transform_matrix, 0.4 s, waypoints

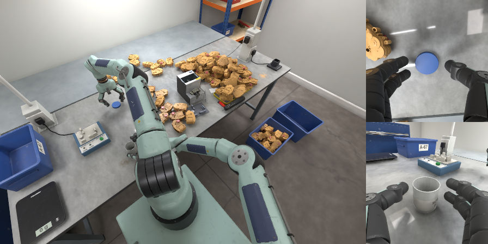R 52 550 50, -74 64 -21, 66 75 0, 75, tips 0 -50 176, 15 48 178, -15 48 178. L 118 943 50, 2 0 -100, -100 9 -2, 73, tips 0 48 177, 15 -47 178, -15 -47 178. Camera 16 58 827, 37 47 -80, 78 -62 0
right matrix: -0.155 0.657 -0.738 0.052 0.138 0.754 0.642 0.550 0.978 -0.002 -0.208 0.050; gripper: 0.075; thumb: 0.000 -0.050 0.176; index: 0.015 0.048 0.178; middle: -0.015 0.048 0.178
left matrix: -0.086 -0.996 0.016 0.118 -0.996 0.086 -0.002 0.943 0.001 -0.016 -1.000 0.050; gripper: 0.073; thumb: 0.000 0.048 0.177; index: 0.015 -0.047 0.178; middle: -0.015 -0.047 0.178

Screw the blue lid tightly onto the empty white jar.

right matrix: -0.155 0.657 -0.738 0.050 0.138 0.754 0.642 0.550 0.978 -0.002 -0.208 0.031; gripper: 0.065; thumb: 0.000 -0.043 0.176; index: 0.015 0.042 0.178; middle: -0.015 0.042 0.178
left matrix: -0.088 -0.996 0.016 0.118 -0.996 0.088 -0.003 0.950 0.001 -0.016 -1.000 0.024; gripper: 0.062; thumb: 0.000 0.044 0.176; index: 0.015 -0.042 0.178; middle: -0.015 -0.042 0.178
